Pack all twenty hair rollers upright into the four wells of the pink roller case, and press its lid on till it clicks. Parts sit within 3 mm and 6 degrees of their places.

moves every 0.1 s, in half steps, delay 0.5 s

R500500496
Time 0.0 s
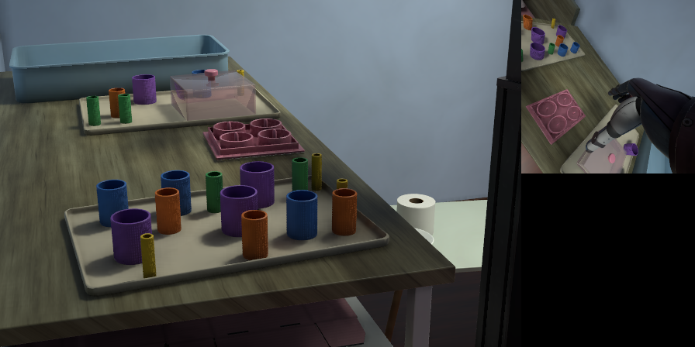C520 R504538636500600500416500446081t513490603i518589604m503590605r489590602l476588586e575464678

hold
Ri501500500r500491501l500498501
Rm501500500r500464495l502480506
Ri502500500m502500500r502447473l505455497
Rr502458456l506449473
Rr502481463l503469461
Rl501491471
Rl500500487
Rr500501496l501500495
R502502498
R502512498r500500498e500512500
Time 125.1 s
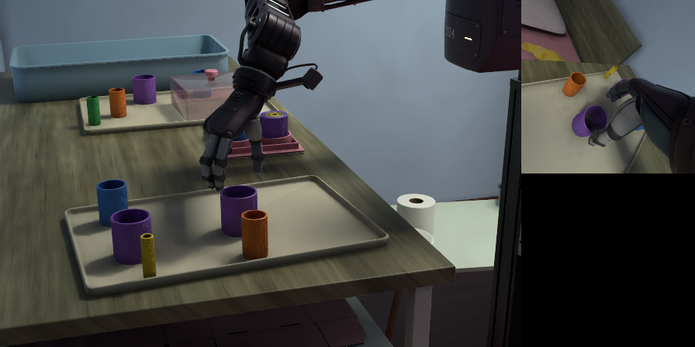C520 R495592513500600500432500426071t512497604i520581605m505581605r491534556l482533550e513541598

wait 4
R504512498t500505500i500495500m500495500
R504524498
R502534499t500505500i500495500m500495500
R502534499t500505500i500495500m500495500
R504524498t500505500i500495500m500495500
R502512499t500505500i500495500m500495500
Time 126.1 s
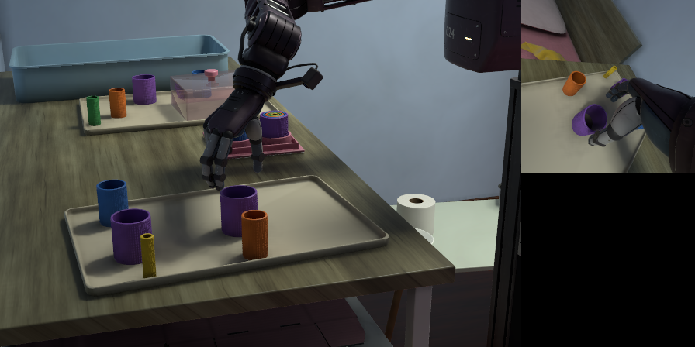C520 R495592513500600500432500426071t512498604i520581605m505581605r491534556l482533550e513541598

Rt500505500i500495500m500495500
Rt500505500i500495500m500495500
Rt500499500i500495500m500499500
Rt500504500i500499500m500499499
Rt501509500i500498500m500497499r500500498l500500499
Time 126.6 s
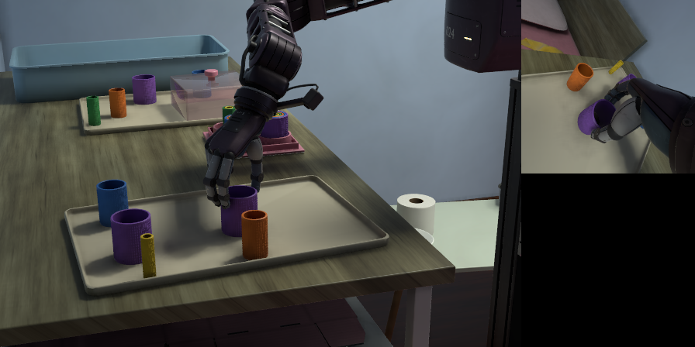C520 R496600513500600500432500426054t513506604i520572605m505572605r491534556l482533550e513546597

Rt501515499i499496500m500494499l500500498
R503496501t501513499r500500497l501500498
R502478505i499493499m500493499l501501498e494480507
R502460519r500500498l501501498
R499458555t500512499r500500498l500500498
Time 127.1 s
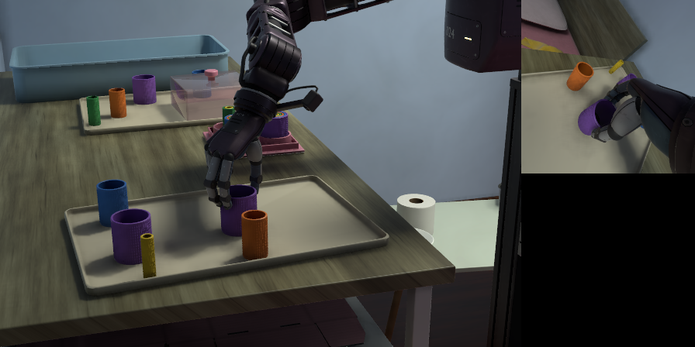C520 R496600513500600500432500426050t512507604i520568605m505569605r491534555l482533550e514546597

R497464594r500500498l500500498
R498472615
R496476622i500494500r500500498l500500498e504474619
R496476622
R498478622
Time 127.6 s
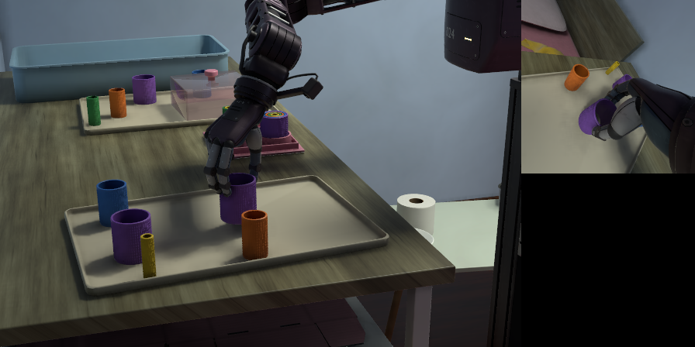C520 R495594518500600500432500426047t513509605i520568605m505569605r492534552l482534546e512542604

R498478622r500501498l500501499
R498478622
R497476620
R497476620e565478604
R496478621e573478599
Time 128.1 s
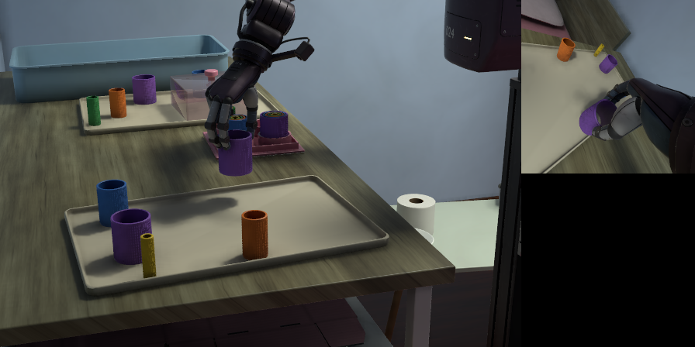C520 R494587550500600500432499426047t512509605i520567605m505569605r492534549l482534544e514536635

R497482620e577482588
R498486606
R497492589
R499502564
R500510539
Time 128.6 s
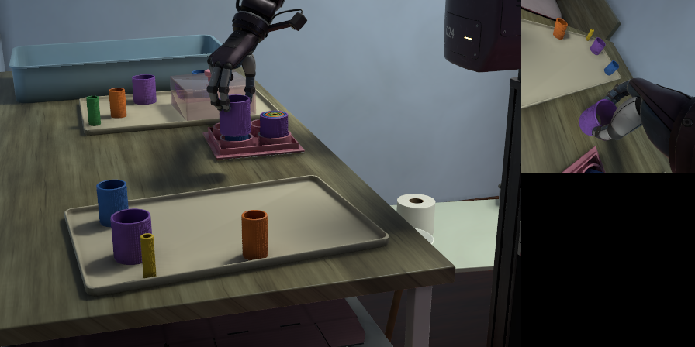C520 R493581583500600500432500426047t512509605i520567605m505569605r492535547l482535543e530531664

R499508518
hold
hold
hold
hold
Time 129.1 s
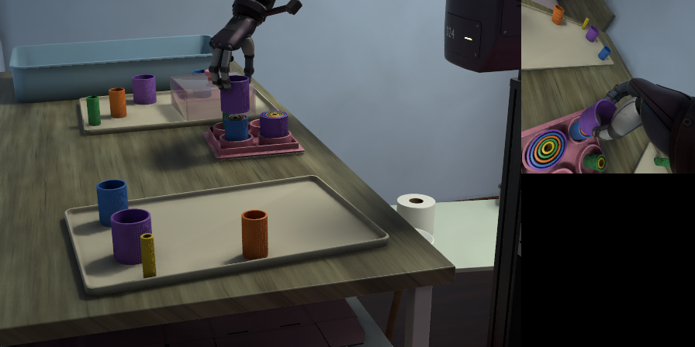C520 R492580604500600500432500426047t512509605i520567605m505569605r492535547l482535543e544531677

hold
hold
R500500496
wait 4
Rt502513499i499495499r500501499
hold
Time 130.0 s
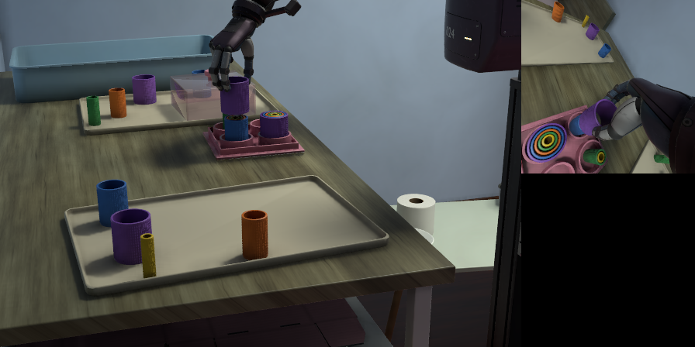C520 R492581605500600500432500426047t512509605i520567605m505569605r492535547l482535543e545531677

hold
R504500498
R504506498
R504510498498500501500
R503510497t500512499r500501500l500501500
R504510498
R502512499
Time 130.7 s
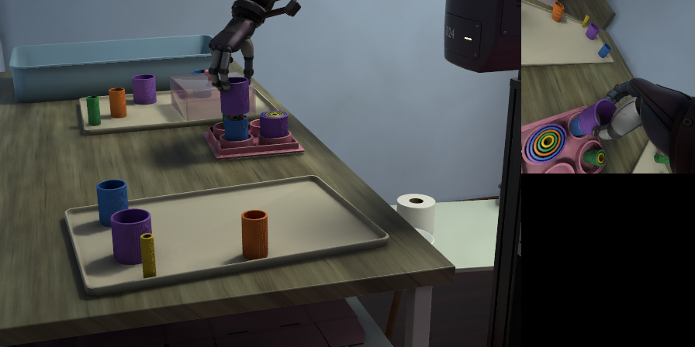C520 R492581604500600500432500426047t514509605i520568605m505569605r492535547l482535543e544531677

R501512497
R501510497
R501510497
R502512499
R502512499t499512499
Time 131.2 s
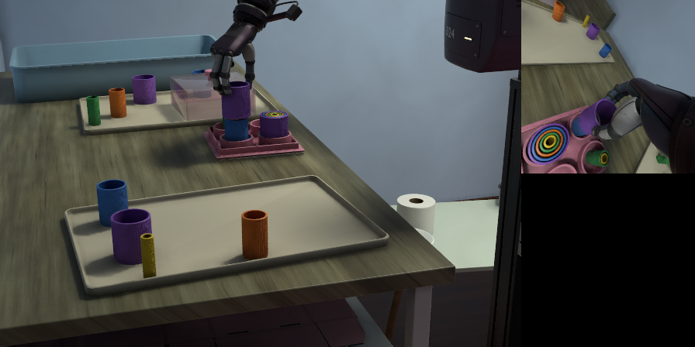C520 R492583604500600499432499426047t514509605i520568605m505569605r492536547l481535543e545531677

R501510497
R501510497
R501510497
R501510497
R502512499
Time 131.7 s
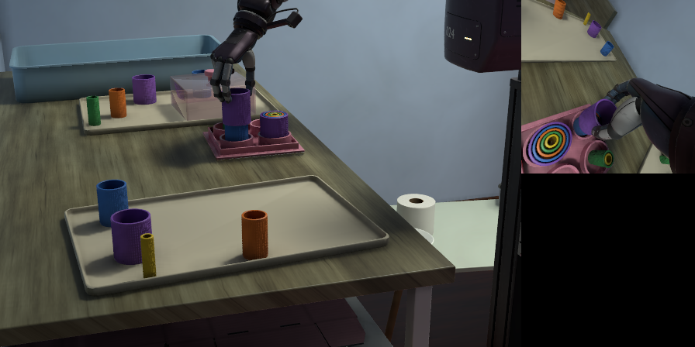C520 R492586604500600499432499426047t514509605i520568605m505569605r492536547l481535543e545532677

R502512499
R502510499
R501510497
R501512497
R501512497
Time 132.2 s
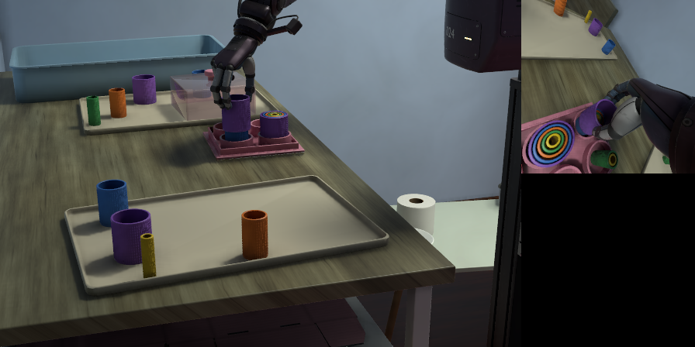C520 R492589604500600499432499426047t512509605i520568605m505569605r492536547l481535543e544533676

R500510500
R500510500
R501498497
R504496498
hold
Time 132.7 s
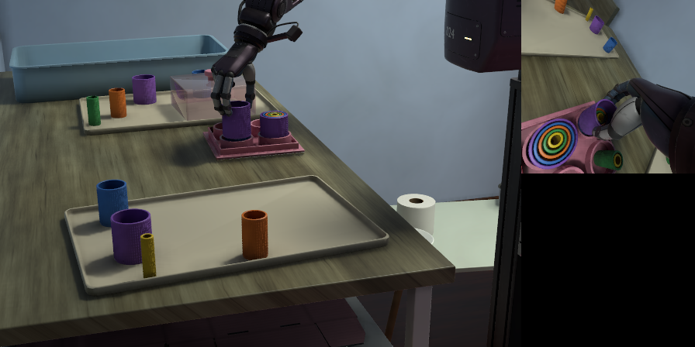C520 R492593604500600499432499426047t512509605i520568605m505569605r492536547l481535543e544534676

hold
hold
Rt502512499
hold
R499496498
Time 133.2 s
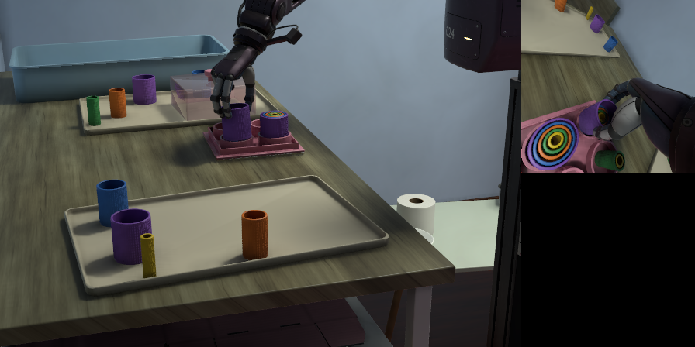C520 R492593604500600499432499426047t512509605i520567605m505569605r492536547l481535543e544535676

R499476498
R501452497
R504442498
R504442498
R501462497
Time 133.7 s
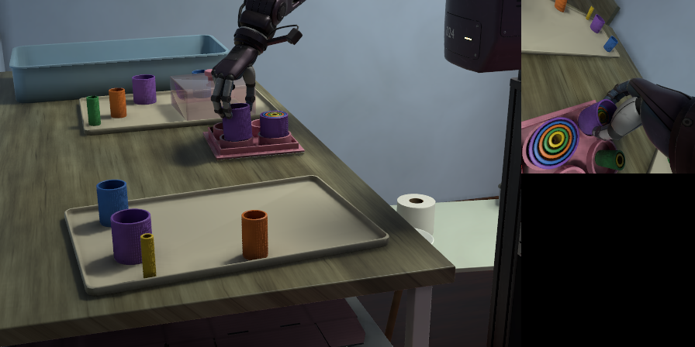C520 R492593604500600499432499426047t513509605i520567605m505569605r492536547l481535543e544535676

hold
hold
hold
hold
hold
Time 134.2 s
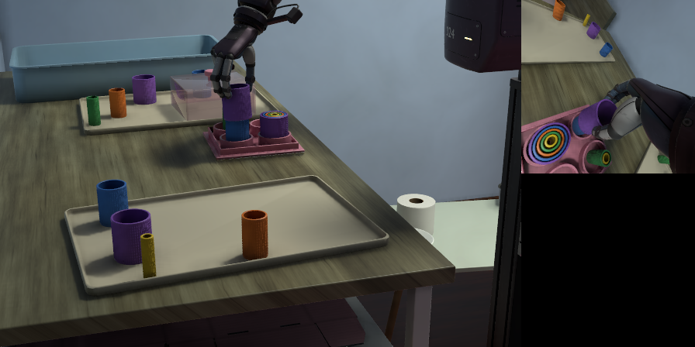C520 R492582604499600499432499426047t513509605i520567605m505569605r492536547l481535543e545532677

hold
R502502499503500501500
R501506497504500505500
R503510497506500508500
R503512497509500509500
R503512497508500507500
R503510497
R501510497t500512498i499495500
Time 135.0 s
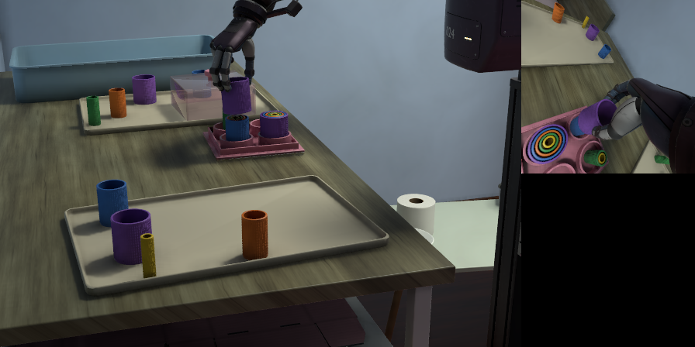C520 R492581604499600500432499426047t513509605i520567605m505569605r492536547l481535543e545531677

R501510497
R502512499
R502512499
R502512499
R501510497
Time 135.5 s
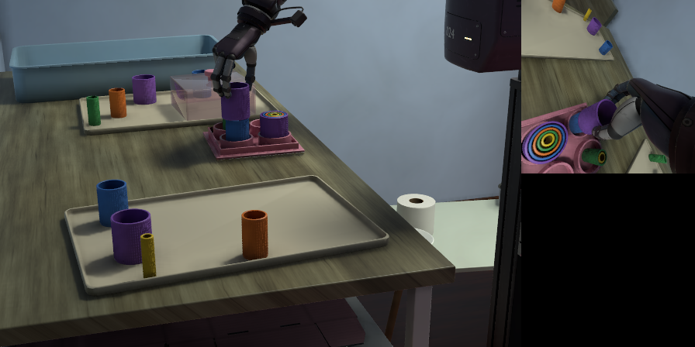C520 R492584604493600505432499426047t513509605i520567605m505569605r492536547l481535543e544532676

R501510497
R499510498
R500512500
R502512499
R502510499
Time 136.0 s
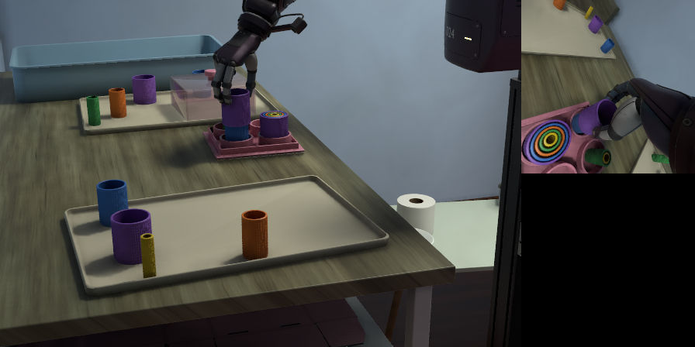C520 R492587604493600505432499426047t513509604i520568605m505569605r492536547l481535543e544533676

R502510499
R502512499
R501512497
R501510497
R501510497
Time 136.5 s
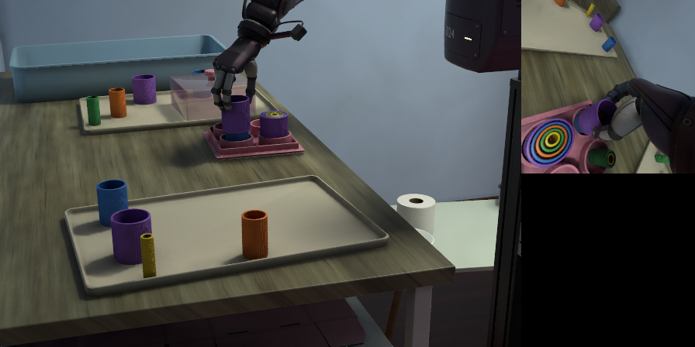C520 R492590604493600505432499426047t513509604i520568605m505569605r492536547l481535543e544534676

R501510497
R502512499
R502512499t499512499
R502510499
R501510497
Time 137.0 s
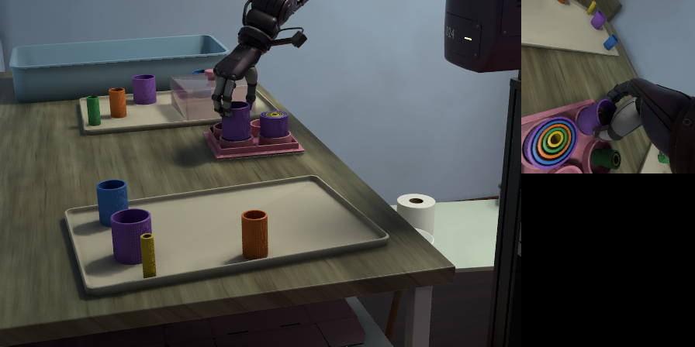C520 R492593604493600505432499426047t513509604i520568605m505569605r492536547l481535543e543535676

R501510497
R501510497
R502506499
R502502499
hold
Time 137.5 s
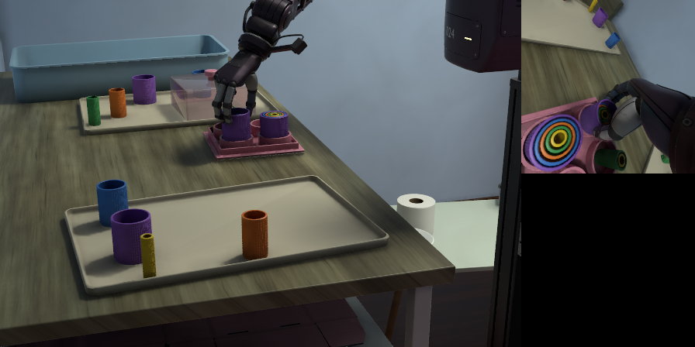C520 R492596604493600505432499426047t512509604i520567605m505569605r492536547l481535543e543536675

hold
R499502498t501507500i500497500m500496500
Rt500501500i500499500m500499500
R502502499t500498500i500502500m500502500
Rt500496500i500504500m500504500
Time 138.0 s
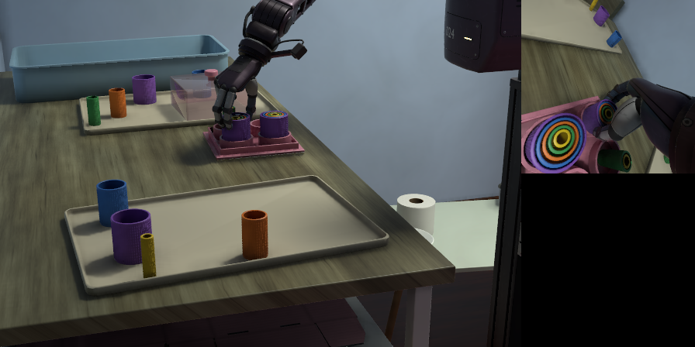C520 R492598604493600505432499426047t511509604i520567605m505569605r492536547l481535543e543537675

Rt500492500i500510500m500509500r500500501l500500501
R499498498t501493500m500507500r500499504l500499503
R501490497t501496500i500505500m500504500r500497504l501498505
R501480497t501500500r500499504l500499503
R502470499r500501503l501498503
R501468497r500500503l501499502
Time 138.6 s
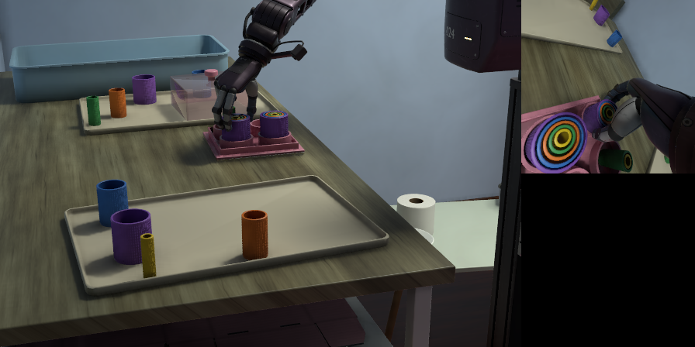C520 R492599604493600505432499426053t511506604i520570605m505572605r492536547l481535543e543537675

R501478497l501499502
hold
Rr500500501l500500501
Rr500500501
R502498495t500505500i500496500m500495500
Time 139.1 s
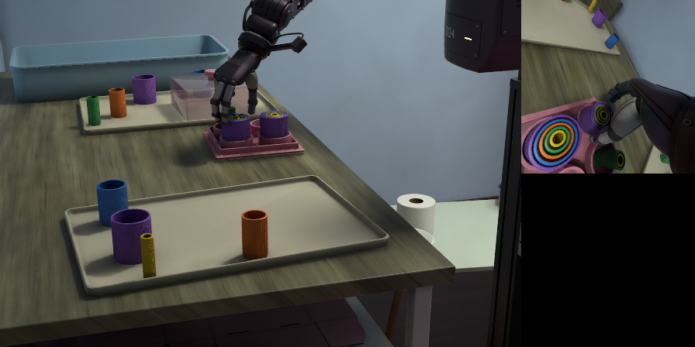C520 R492594604493600505432499426064t512501604i520577605m505578605r492535553l482533549e543536676

R503492477500498500500e488496492
R504486452500496500500i500496500m500495500e470496478
R507488418499492498500t500505500m500498500e448500458
R510494388499490498500t500501500i500501500e428506434
R511498374499490498500i500499500
R511500374499490498500
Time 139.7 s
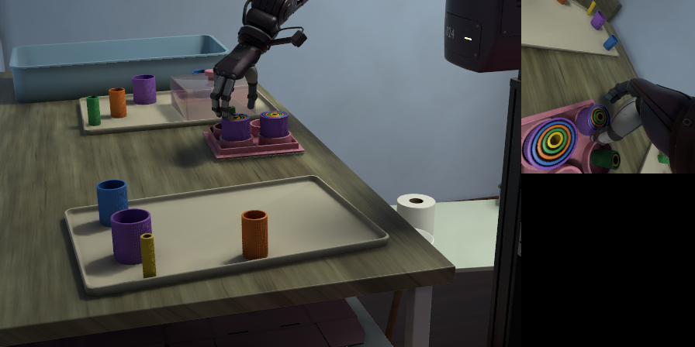C520 R492592603493600505432499426060t513503604i520575605m505576606r492534555l482533550e543535676

R513500373498488496500
R513498373499488498500
R512496372499488498500e450506389
R513498373497490499500e460502388
R513498373497488499500e470504386
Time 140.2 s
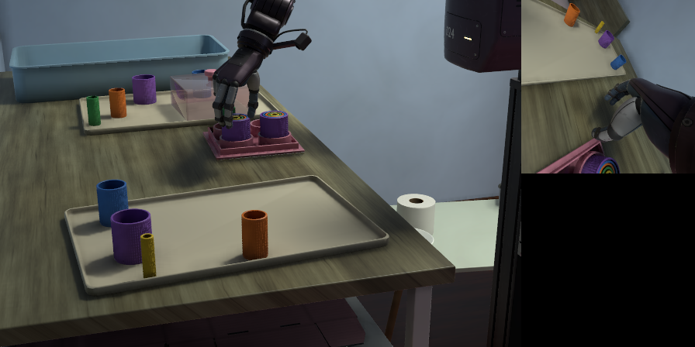C520 R494591578495600504438500421054t513507604i520573605m505573606r492534555l482533550e528536662

R514498375497488499500e480506384
R512498376497490499500e489502384
R511498374497490499500
R512498372497488497500
R513498373497488497500
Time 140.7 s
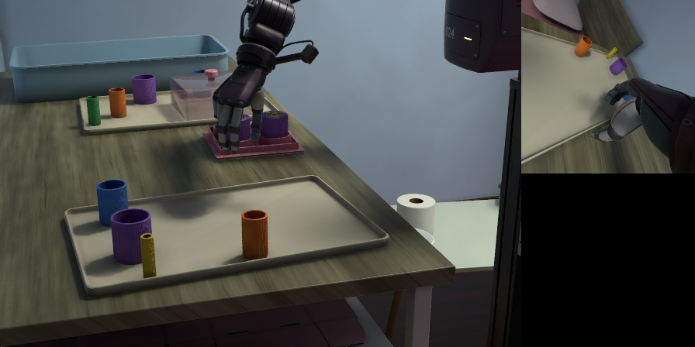C520 R497590544497600503447501415053t513507604i520572605m505573606r492534555l482533550e514539633

R510498388497490499500
R510500405498492501500
R506506431498494501500
R502512457498496501500
R501508482
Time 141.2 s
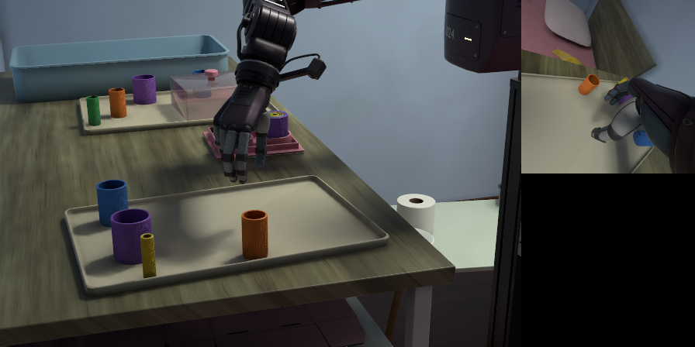C520 R500590507500600501457501410053t513507604i520572605m505573606r492534555l482533550e513540595

R500502496
hold
hold
hold
hold
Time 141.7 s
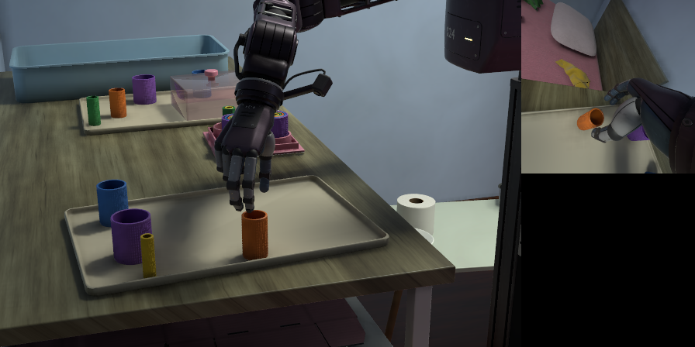C520 R502592491501600501462501408053t513507604i520572605m505573606r492534555l482533550e519542580

hold
R503500501
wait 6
R501510502t500505500i500495500m500495500
R501524502
R501534502t500505500i500495500m500495500
R502534499498500501500t500504500i500495500m500495500e504514498
R502524499t500504500i500495500m500494500
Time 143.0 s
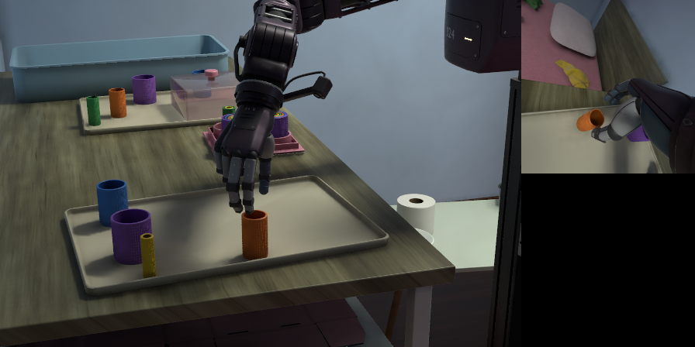C520 R502592491500600500462500408053t513507604i520572605m505573606r492534555l482533550e519542579

R502510499t500504500i500494500m500494500
Rt500504500i500494500m500494500
Rt500504500i500494500m500494500
R503500501t500504500i500494500m500494500
Rt500501500i500498500m500499500
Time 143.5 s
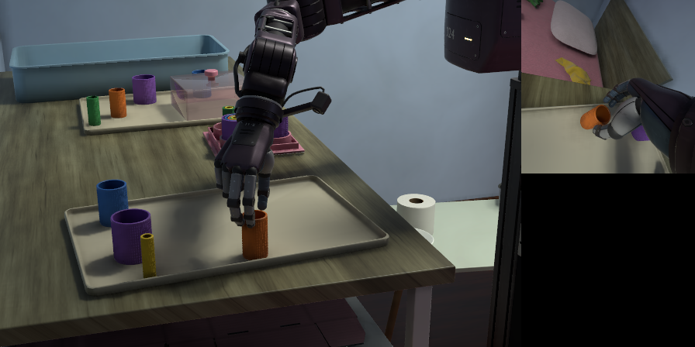C520 R501599492500600500462500408040t513513604i520565606m505565606r492534555l482533550e520546579

Rt500506499i499497499m500498499l500500499
Rt501511498i499495498m500496498r500500497l500500498
R501496502t501513497i499494498m500494497
R500478511500502500500t501512498m500495498l501500498
R499458527500504500500t501513498i499493499m500494498r500500498l501501498
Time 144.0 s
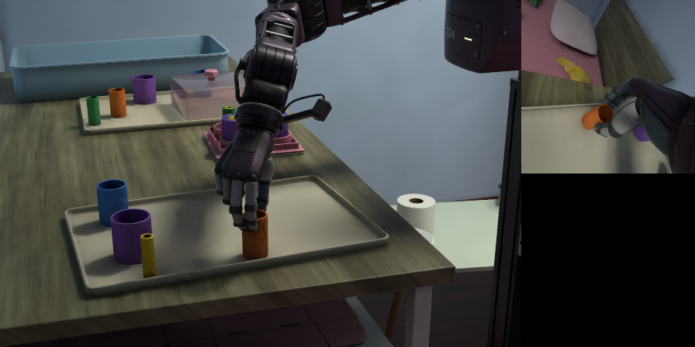C520 R501600492500600499462499408030t513515605i520558606m505558606r492534555l482533550e520546579

R495458566500512500500r500500498
R490468608500518500500r500500498l500500498
R487476631500522500500e467478625
R487480636502524499500r499500498l500500498
R488480633502524499500
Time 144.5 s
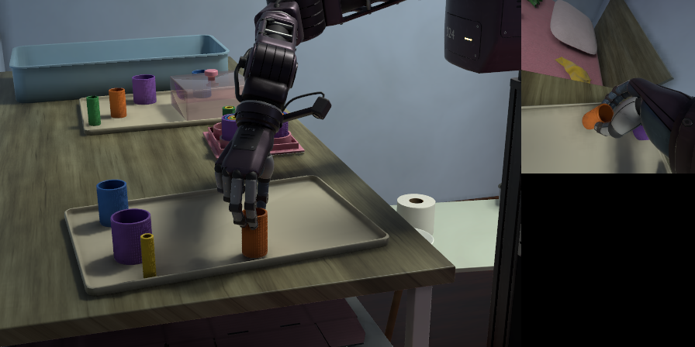C520 R501597493500600500461500408029t513517604i520558605m505558605r492534552l483533548e518544583

R488480633502522499500
R487482636501522497500r500501498l500501499
R488482633501522497500e523484619
R489482635502524499500e533480617
R488480633502524499500e544480616
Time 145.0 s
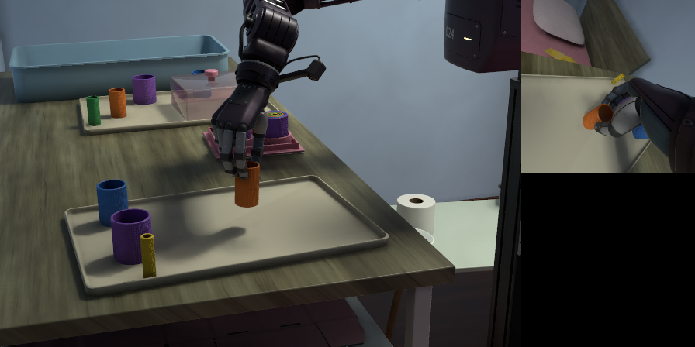C520 R498589523499600499445499417029t513517605i520558606m505558605r492534549l482533545e511539614

R486480634502524499500e555480616
R485482632502522499500
R488482633502522499500r500501499l500501499
R488482633502524499500
R486488634502524499500
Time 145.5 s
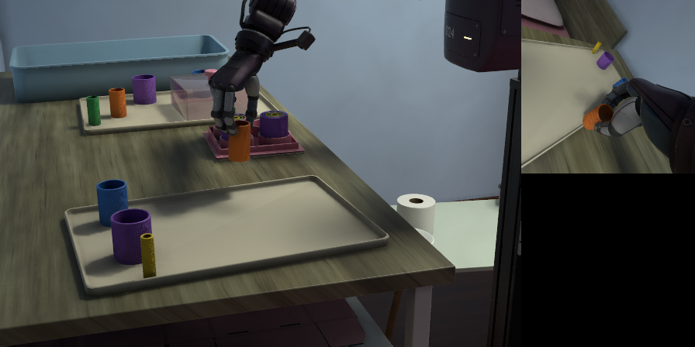C520 R494585558499600499429499430029t513517605i520558606m505558605r492535547l482534544e518536646

R484492630502522499500
R487496620502522499500
R491498605502518499500
R493504576500514500500
R495510546500508500500
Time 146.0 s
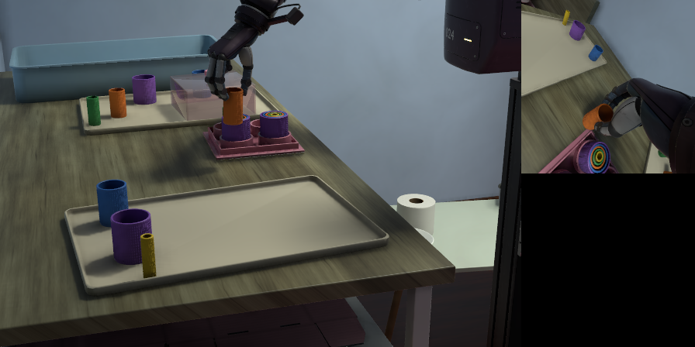C520 R491580590499600499417499445029t513517605i520558606m505558605r492536547l482535543e533533667

R498508521502504499500
hold
hold
hold
hold
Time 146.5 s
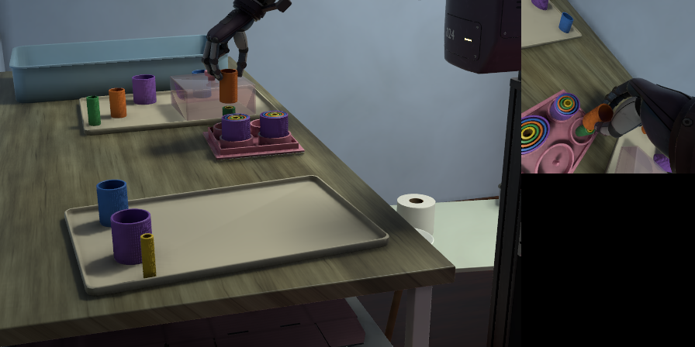C520 R488580620500600500408500460029t513517605i520558606m505558605r492536547l482535543e552532681

hold
R500500496
hold
hold
hold
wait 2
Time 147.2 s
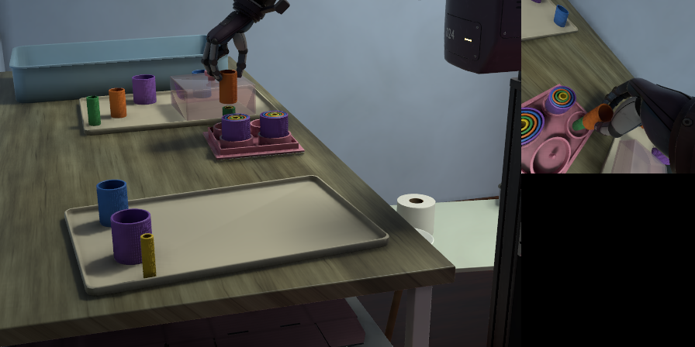C520 R487581623500600500408500462029t513517605i520558606m505558605r492536547l482535543e553532682

hold
R501502497497500499500
R499506498497500497500
R500510500496500495500
R499510498495500498500
R501510497
R502512499
R502512499
R502512499
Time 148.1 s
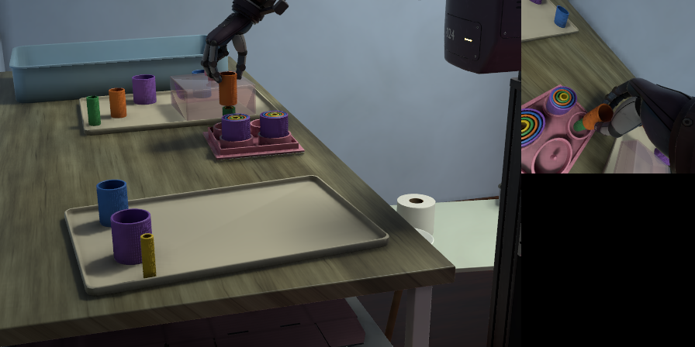C520 R487582623502600499408501462029t513517605i520558606m505558605r492536547l482535543e553532682

R501510497t501513497m500495499
R501510497
R501512497
R501512497
R501510497
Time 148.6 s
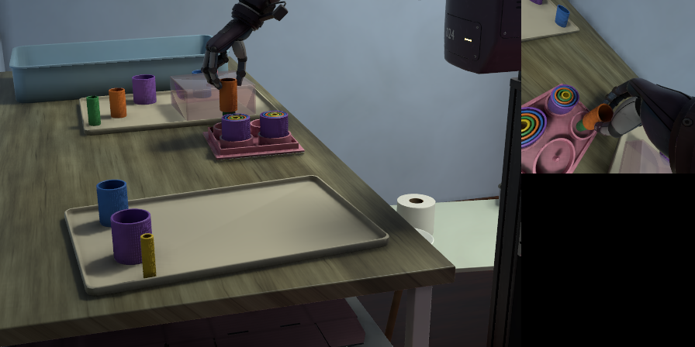C520 R487585623502600496408501462029t513517605i520558606m505558605r492536547l482535543e554533682

R499510498
R499510498
R501510497
R502512499
R502512499
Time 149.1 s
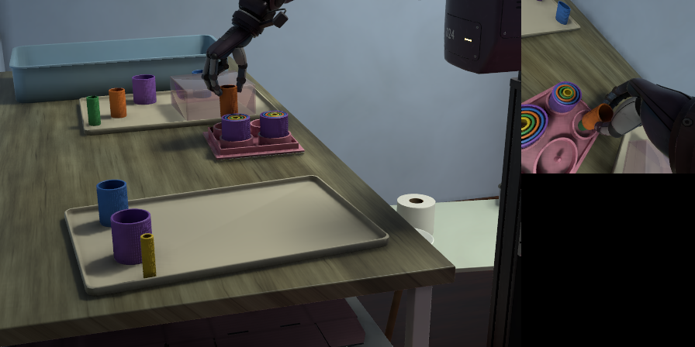C520 R487588623502600496408501462029t513517604i520558606m505558606r492536547l482535543e553533682

R501510497
R501510497e495496498
R502510499
R500510500
R502512499
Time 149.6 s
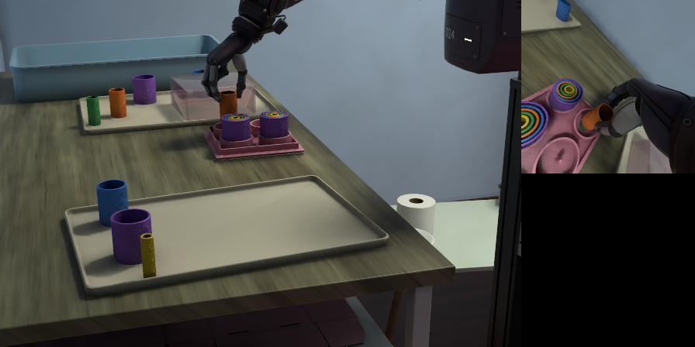C520 R487592623502600496408501462029t513517604i520558606m505558606r492536547l482535543e553534681

R501510497
R501510497
R501512497
R502512499
R502510499
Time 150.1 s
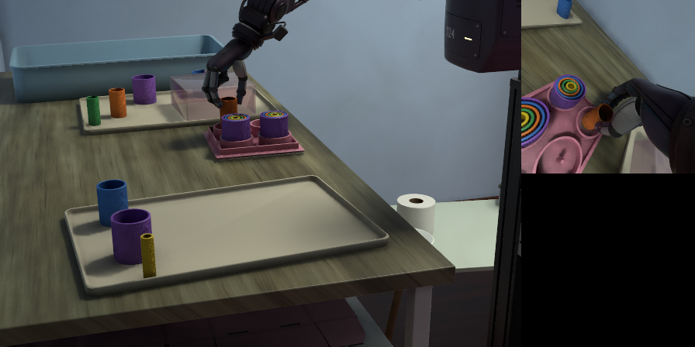C520 R487594623502600496408501462029t513517604i520558606m505558606r492536547l482535543e552534681

R501506497
hold
hold
hold
R502500499t500507499i499495499m500497499
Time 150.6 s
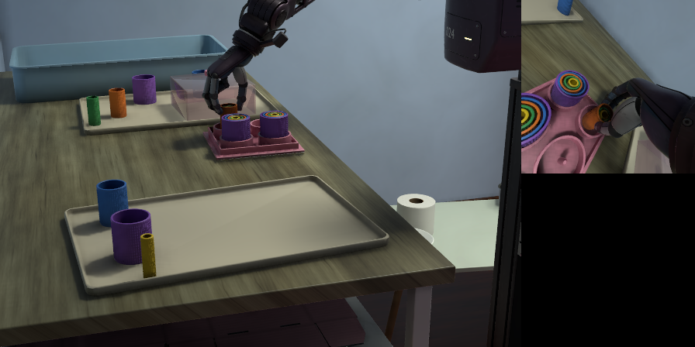C520 R487598623502600496408501462029t513517604i520558606m505558606r492536547l482535543e551535681

R500502500t500501500i500499500m500499500
Rt500498500i500502500m500502500
R501502497t500497500i500504500m500504500
Rt500492500i500512500m500511500r500500501l500500501
R501496497i500510500r500499503l500499503
R501482497t500497500i500505499m500506499r500498506l501497504
R501468497r500500504l500499503
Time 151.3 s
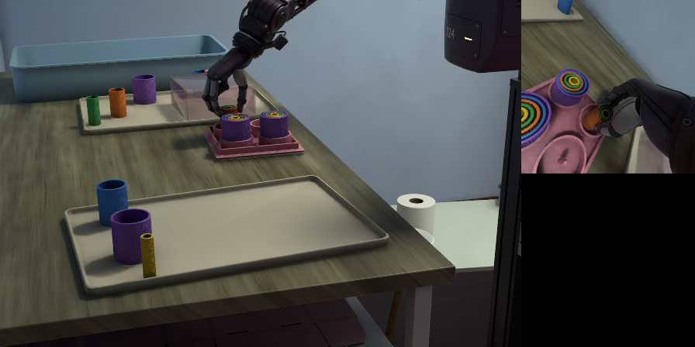C520 R487598623502600496408501462030t513516605i520559606m505558606r492536547l482535543e551535681

R501460497r500500502
R502464499r500500502l500500501
R500478500m500499500l500500501
Rl500500501
R501498497r500500502l500500501
